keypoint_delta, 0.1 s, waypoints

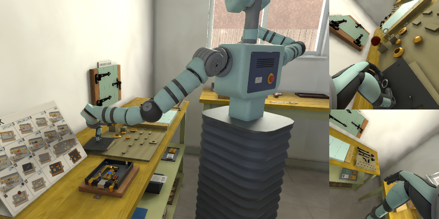R 495 63 1627, 0 100 -1, -60 1 80, 81, tips 13 -10 103, 18 89 104, 3 90 105. L -320 466 1079, 0 100 4, 16 4 -99, 19, tips 14 -17 90, 14 -61 92, 5 -36 62. Base. Camera 478, 1 27 96, 100 -2 0

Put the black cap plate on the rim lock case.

R500500499500500502500499502 L500502500500501499500501499t500500500i500500500m500500500 B500500500
